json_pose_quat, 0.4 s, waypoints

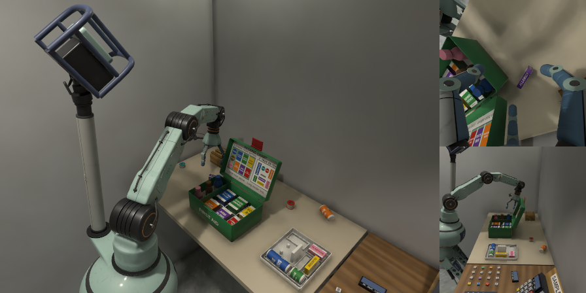R 504 255 145, -28 -11 -95, 91 28 -30, 105, tips 0 -61 147, 52 30 146, -52 30 147. Base. Camera -263 -696 962, 57 64 -51, 75 -67 -1
{"arm": {"position": [0.504, 0.255, 0.145], "rotation": [0.083, -0.587, -0.795, 0.129], "gripper": 0.105, "thumb": [0.000, -0.061, 0.147], "index": [0.052, 0.030, 0.146], "middle": [-0.052, 0.030, 0.147]}, "base": [0.000, 0.000, 0.000]}

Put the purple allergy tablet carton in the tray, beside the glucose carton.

{"arm": {"position": [0.513, 0.236, 0.073], "rotation": [0.088, -0.553, -0.818, 0.132], "thumb": [0.000, -0.060, 0.147], "index": [0.052, 0.031, 0.146], "middle": [-0.053, 0.031, 0.147]}}
